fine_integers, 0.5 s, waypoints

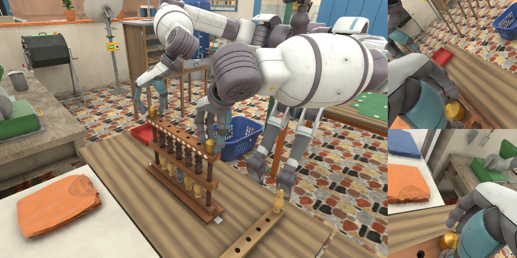R 788 -229 284, 0 2 -100, 61 -79 -1, 41, tips 21 28 154, 34 89 154, 9 89 154. L 820 74 287, 1 -1 -100, 41 91 0, 40, tips 21 -27 153, 34 -88 154, 9 -88 154. Base. Camera 1247 396 623, -65 -59 -49, -67 74 0
78836,-22937,28441,-29586,-10084,-89,4064,2142,2759,15363,3421,8868,15446,920,8857,15427,81957,7356,28693,6649,30633,-67,4036,2101,-2727,15274,3377,-8779,15404,874,-8828,15433,0,0,0

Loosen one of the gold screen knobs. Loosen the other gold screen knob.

78845,-22981,28570,-31462,727,71,2182,2149,3955,15346,3397,7929,15445,919,7912,15426,81877,7216,28781,16944,26472,6,2569,2104,-3566,15273,3377,-7965,15403,874,-7889,15431,-4,2,-1
